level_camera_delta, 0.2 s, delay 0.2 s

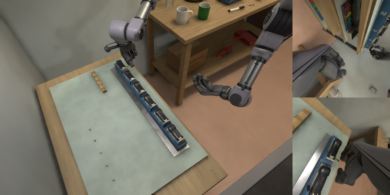R -107 634 708, 32 90 -29, -25 38 89, 15, tips 15 26 108, 23 67 110, 5 44 75, -11 40 66, -27 38 59. L 218 666 645, -53 -40 75, 50 -86 -11, 10, tips 15 -34 124, 22 -59 125, 5 -59 125, -12 -60 122, -31 -61 110. Base. Camera 707, -4 78 62, 100 5 0

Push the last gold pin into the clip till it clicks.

R507498489501502497502t500498500i500501500m500500500r500500500l500500500 L500500500500500500499t500500500i500500499m500501499r500500500l500499500 B500500500
